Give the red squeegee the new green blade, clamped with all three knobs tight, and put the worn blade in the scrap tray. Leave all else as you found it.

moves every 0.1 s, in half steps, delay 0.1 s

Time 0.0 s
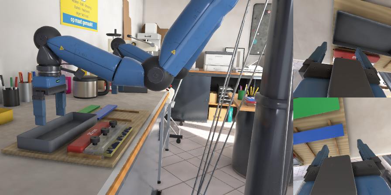C511 R466553552500600500519500598094e539519530 L431553425500600500519500598094e508514417

hold
R500494500 L500494500
R500482500e500484500 L500482500e500484500
R500474500e502472500 L500474500e500472500
R502476500e502472500 L500476500e502472500
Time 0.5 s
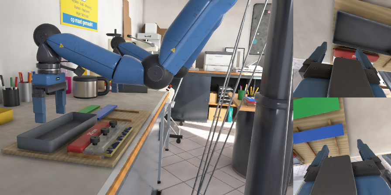C511 R466550552500600500519500598094e539518530 L431551425500600500519500598094e508513417

L502488500
hold
hold
R498498500 L500500500
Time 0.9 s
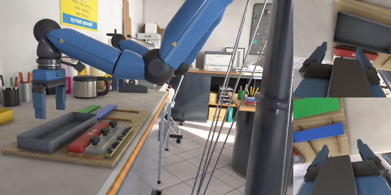C511 R466549552500600500519500598094e539514529 L431548425500600500519500598094e508510417

hold
hold
hold
R504502471500510500494 L510502500500510500494
R506508440500520500487 L520506498500522500487
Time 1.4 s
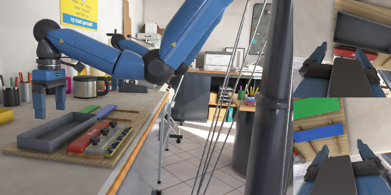C511 R466549552500600500519500598094e539514530 L431549425500600500519500598094e508510417

R506512413500528500500 L528510496500540500500
R507512396500534500481 L534512495500554500481
R510514390500538500500 L540514496500560500500
R510514390500538500494 L546516497500562500494
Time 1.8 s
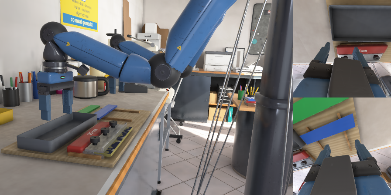C511 R467551534500600500539500592075e542517523 L437551424500600500546500589075e514513416

R510516390498536500500 L551518498500564500500
R510516390498536500494 L553518497500564500494
R510516390498538500500 L553518497500562500500
R509516388498538500493 L553518497500564498493
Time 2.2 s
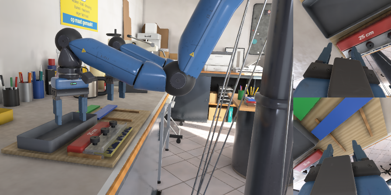C511 R469554510500600501563500578063e546518515 L448554424500600500582500557063e524518415

R507514388500538500500 L548518496500564498500
R507514388500538500494 L546518497500562500494
R508514390498536500500 L540516496500562500500
R507514394498536500494 L534512497500558500494
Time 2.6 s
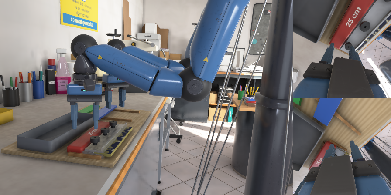C511 R471558485500600501583499556050e545517508 L458558423500600500599500512050e535521414

R506512413498532500500 L526508499500544500500
R505508434498524500500 L518506500500530500500
R503504465498512500500 L508504500500516500500
hold
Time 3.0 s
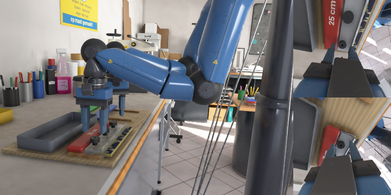C511 R473561466500600501593499536044e543515501 L464561422500600500597500478044e541522414

hold
hold
R500500500 L502498500
hold
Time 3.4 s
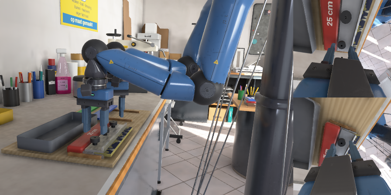C511 R473561464500600500594500534044e543515500 L465561423500600500597500476044e542522414

R500506498 L500506500
R500518498 L498520498
R498528498 L498528498
R498530498 L498528498
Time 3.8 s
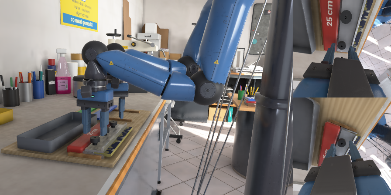C511 R473563464500600500594500534044e543515500 L465563422500600500597500476044e542523414

R498520498500502500460 L500522498500500500460
R500508500500502500460 L500510500500500500460
R502502500500500500460 L500502500500500500460
L500498500
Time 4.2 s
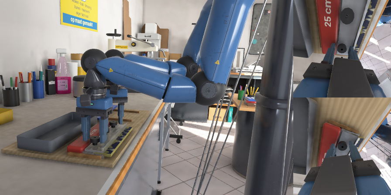C511 R472567464500600500594500534044e543515500 L464568422500600500597500476044e542523414

R500500500500500500463
L500498500500500500466
hold
hold
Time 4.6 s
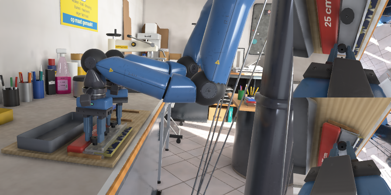C511 R473568464500600500594500534028e543515500 L464567422500600500597500476029e542523414

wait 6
R500498500500456500500 L500498500500456500500
R500498500500414500500 L500498500500414500500
R500498500500400500500 L500498500500400500500
R498498500500398500500 L500498500500398500500
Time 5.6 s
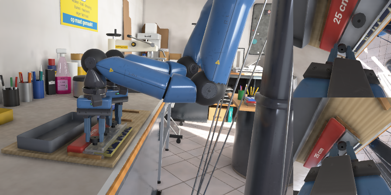C511 R473567464500600500572500569028e543515500 L464567422500600500599500517029e543523414

R498498500500398500500 L498498500500398500500
R498498500500398500500 L498498500500398500500
R498498498500398500500 L498498500500400500500
R498498498500398500500 L498498500500398500500
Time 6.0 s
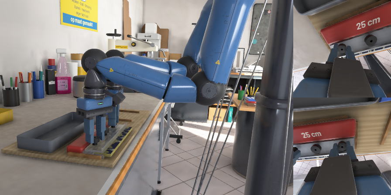C511 R473567464500600500503500600028e543515500 L464567422500600500558500581029e543523414

R500498498500398500500 L498498500500398500500
R500500498500398500500 L500498500500398500500
R500500498500398500500 L500498498500398500500
R500500498498398500500 L500498498500398500500
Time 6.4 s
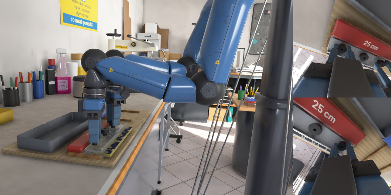C511 R472567464500600500432500574028e543515500 L464567422500600500485500599029e543523414

R500500498498398500500 L500498498500398500500
R502500498500400500500 L500498498500398500500
R501500496500398500500 L500498498500398500500
R501500496500398500500 L500498498500398500500
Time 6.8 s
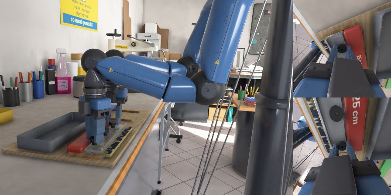C511 R472567464500600500400500506028e543515500 L464567422500600500420500560029e542523414

R502500498500398500500 L500498498500398500500
R504500497500398500500 L501498496500400500500
R504500497500398500500 L501498496500398500500
R504500497500398500500 L502498498500398500500
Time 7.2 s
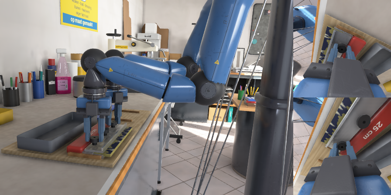C511 R472567464500600500425500434028e543515500 L464567422500600500401500487029e542523414

R504500497500398500500 L502498498500398500500
R504500499500398500500 L502498498500398500500
R504500499500398500500 L502498498500398500500
R504500499500404500516 L504498497500406500515
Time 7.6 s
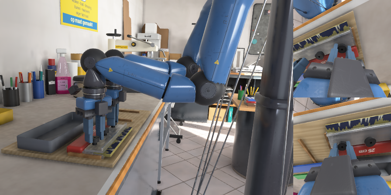C511 R472567464500600500493500400028e543515500 L464567422500600500438500421029e542523414

R504500499500442500500 L504498497500442500500
R504500499500480500500 L504498497500478500500
hold
L502500500
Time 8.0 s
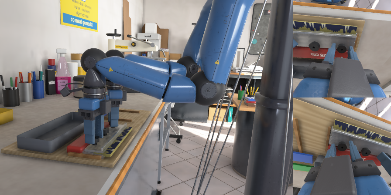C511 R472567464500600500528500404044e543515500 L464567422500600500470500404041e542523414

hold
hold
hold
hold
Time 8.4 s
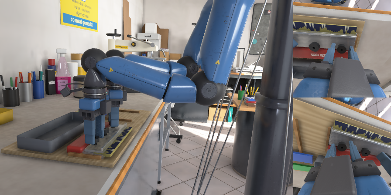C511 R472567464500600500528500404044e543515500 L464567422500600500470500405044e543523414

R500492502500516500500 L502494502500528500500
R500484502500534500500 L502488502500556500500
R502480502500554500500 L500484502500580500500
R503480504500572500500 L499484504500596500500
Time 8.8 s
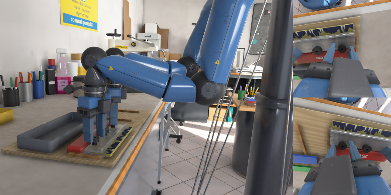C511 R472566464500600500516500401044e543515500 L464566422500600500451500413044e542523414

R506486507500578500500 L501486506500604500500
R508490511500578498500 L502488510500606500500
R513494514500580498500 L503492514500604500500
R518498517500580500500 L504496518500604500500
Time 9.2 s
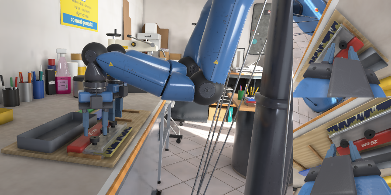C511 R474562466500600500453500412044e544516501 L464563424500600500402500481044e542522414

R525500521502578500500 L504498522500604500500
R528500525502578500500 L505498523500604500500
R528502529500580500500 L506498527500606500500
R531500530500580500493 L506500529500604500500
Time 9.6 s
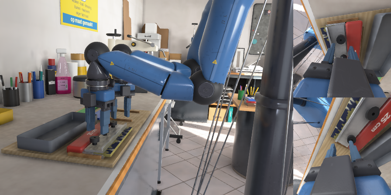C511 R479562471500600500411500454044e549518504 L465562429500600500418500557044e542522415

R533500532500578500500 L506500529500604500500
R533502530500578500487 L508500529500604500500
R530502528500580500500 L506500529500606500500
R526504525500580498494 L506500529500606500500
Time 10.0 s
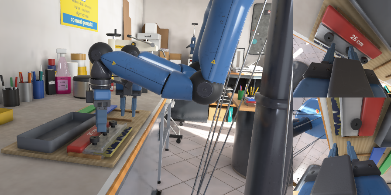C511 R486563477500600500401500513031e557521509 L467563435500600500483500599044e542522416

R521508520500580498500 L505498525500604500500
R515510515500578500494 L505500523500604500500
R513516512500578500500 L504502518500604500500
R508520509500580500493 L503506514500606500500
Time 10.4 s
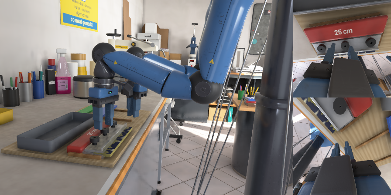C511 R490565482500600500426500567019e562522512 L468563441500600500559500581044e542522417

R505522505500580500500 L502508512500606500500
R504524501500578500496 L502510508500604500500
R502524500500578500500 L501512504500604500500
R500522500500576500494 L500512502500602500500
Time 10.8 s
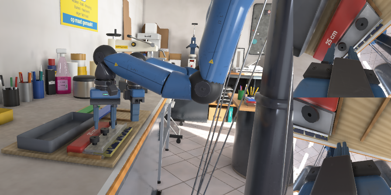C511 R491569483500600500470500595006e564523513 L468564443500600500597500524044e542522417

R500520500500562500500 L500512500500588500500
R500514500500544500500 L502510500500566500460
R500506500500522500500 L502506500500536500460
R500502500500506500500 L500502500500512500460
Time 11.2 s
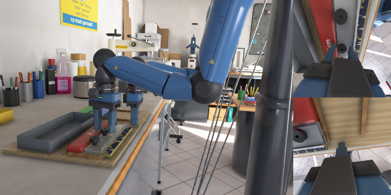C511 R491574483500600500518500598000e565523513 L468567443500600500590500457044e542522417

hold
L500498500
L500498500500500500469
hold
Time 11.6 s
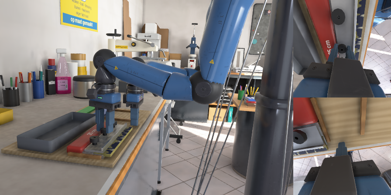C511 R491574483500600500519500598000e565523513 L468567443500600500589500455028e542522417

hold
L500498500500456500500
L500498500500414500500
L500498500500400500500
L500498500500398500500
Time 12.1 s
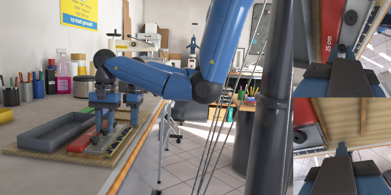C511 R491574483500600500519500598000e565523513 L468567443500600500600500494028e542522417

L500498500500398500500
L500498500500398500500
L500498500500398500500
L500498500500398500500
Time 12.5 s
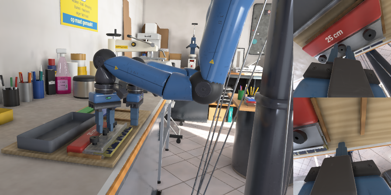C511 R491574483500600500519500598000e565523513 L468567443500600500575500566028e542522417

L500498500500398500500
L500498500500398500500
L500498502500398500500
L500498502500398500500
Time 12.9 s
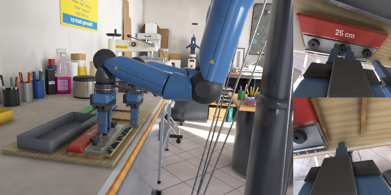C511 R491574483500600500519500598000e565523513 L468567443500600500507500600028e542522417

L500500502500400500500
L500500502500400500500
L500500502500398500500
L500500502500398500500
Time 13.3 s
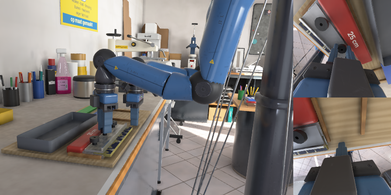C511 R491574482500600500519500598000e565523513 L468567443500600500436500577028e542522417

L500500502500398500500
L500500502500398500500
L500500502500398500500
L500500502500398500500
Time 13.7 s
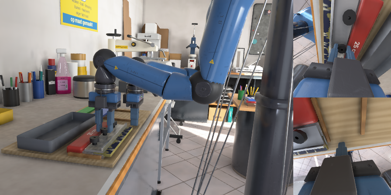C511 R491574482500600500519500598000e565523513 L468567443500600500402500519028e542522417

L500500502500400500500
L500500502500398500500
L500500502500398500500
L500500502500406500516
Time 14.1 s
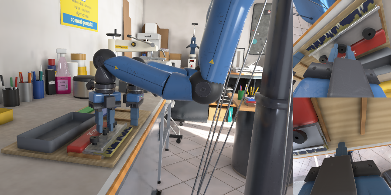C511 R491574482500600500519500598000e565523513 L468567443500600500422500437028e542522417

L500500502500442500500
L500500502500480500500
hold
L500500500
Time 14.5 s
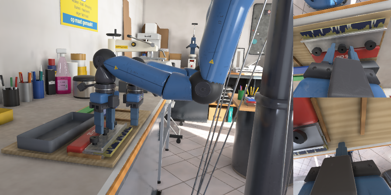C511 R491574483500600500519500598000e565523513 L468567443500600500449500414044e542522417

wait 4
L502500500
hold
hold
hold
L500486498500526500500
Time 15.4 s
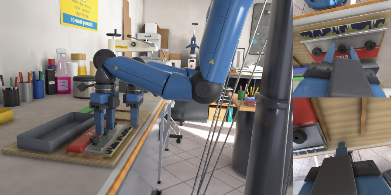C511 R491574483500600500519500598000e565523513 L468567443500600500449500414044e542522417

L501472496500558500500
L503474487500582500500
L505484474500598500500
L508492458500604500500
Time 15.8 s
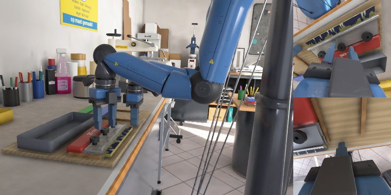C511 R491574483500600500519500598000e565523513 L469563442500600500421500439044e542522417

L511498445500604500500
L512500432500600500500
L513500426500598500497
L513500426500598500497
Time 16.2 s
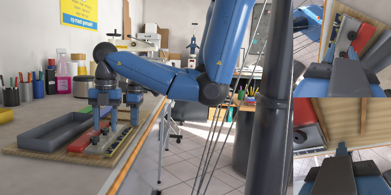C511 R491574483500600500519500598000e565523513 L471562430500600500401500512044e547523414

L514502428498594500500
R500500498 L512502428498594500500
R498500490 L512502428498596500500
R497500484 L511502434498600500500
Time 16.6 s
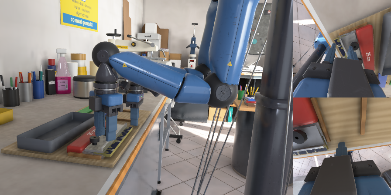C511 R491574482500600500519500598000e565523513 L473562416500600501428499569041e551524412

R498500482 L509508445498602500500
R498500482 L506520460498594498500
R497500484 L503532477498566498500
R497502484 L500538490500538500500
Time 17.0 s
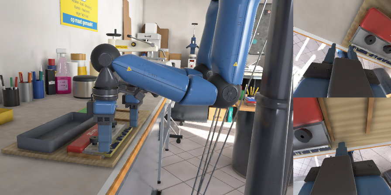C511 R491574479500600500519500598000e563522511 L475565402500600500502500600041e553524412

R497500484 L500542498500516500500
R497500484 L500536502
R497500486 L502520508
R500500488 L502504510
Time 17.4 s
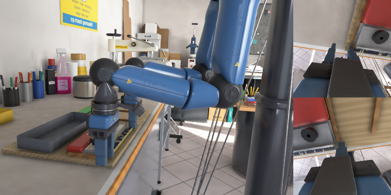C511 R490574475500600500519500598000e561522510 L475573401501600500519500598041e554524412

R500500488 L502498512
R498500490 L502498510
L501500506
R499498494498500500500
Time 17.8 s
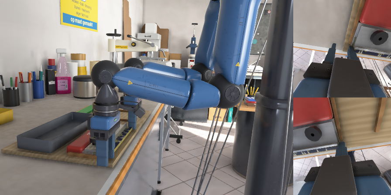C511 R490574473500600501519499598000e560522509 L476574402500600500519500598039e555524412

hold
hold
R513498493 L515500503
R527498490 L529500500
R534498489 L536500499
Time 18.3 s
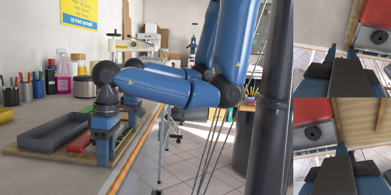C511 R490574473500600501519499598000e561522509 L476574402500600499519501598039e556524412

R534496489 L538498498
R527488490 L531490500
R517476492 L519478502
R505456493 L509458502
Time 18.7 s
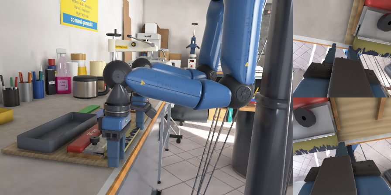C511 R498573472500600501519499598000e566523511 L484573401500600499519501598039e562524413

R495442495 L499442504
R477448499 L480448510502502500500
R456464505498500500500 L458466515
R433482510498502500500 L431486521
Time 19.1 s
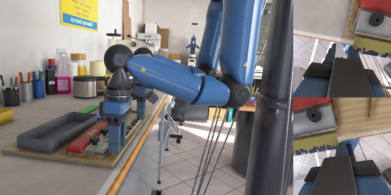C511 R497564472500600501519499598000e564522510 L483563401500600499519501598039e560524412

R413494514 L409498525502502500500
R401500516498502500500 L398502529502504500500
R400500519498502500500 L396500530504504499500
R400498519498502500500 L396500530504504499500
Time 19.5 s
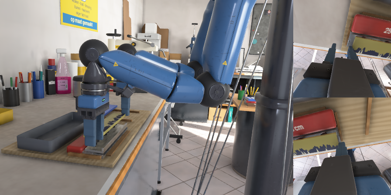C511 R483562475500600501521499598000e551519506 L468562405500600499520501598039e542523411

R402498518498502502500 L398500529502504502500
R402498518498502502500 L400500531502504502500
R406498518496502503500 L402500531502504502500
R421498512496502503500 L415500526
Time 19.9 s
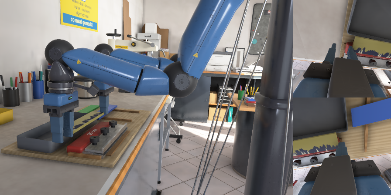C511 R459562481501600501523498597000e534512504 L442562410501600499523501597039e521516412

R440498508498502502500 L437498521502502502500
R466498503 L468498513
hold
L503496505
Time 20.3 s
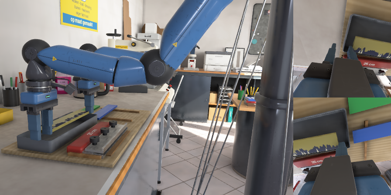C511 R445563484501600501525499597000e523504504 L428563414501600499524501597040e508510413

hold
hold
hold
hold
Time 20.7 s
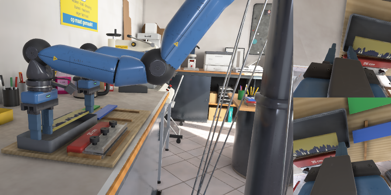C511 R446563484500600501525499597000e523504504 L428562414500600499524501597039e508510413

R497512495 L501514506
R499528494 L503528504
R500534492 L503536504
R500534492 L503536504
